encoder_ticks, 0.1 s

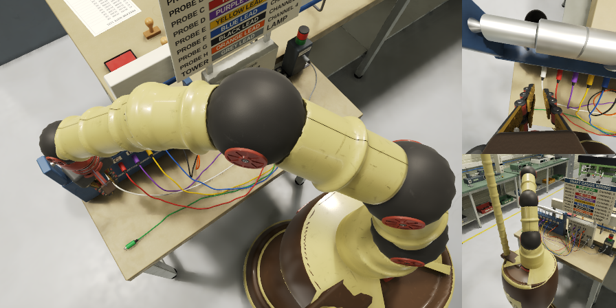R joints -41 28 28 73 -2 47 30, 548 443 165, 6 1 -100, 21 -98 0, 19. Torso joints 258. Camera 146 345 986, 32 -25 -92, -58 -81 2
1580,2368,2366,2882,2025,2587,2395,19,258

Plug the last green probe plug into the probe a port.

1565,2339,2376,2912,2035,2576,2298,19,258
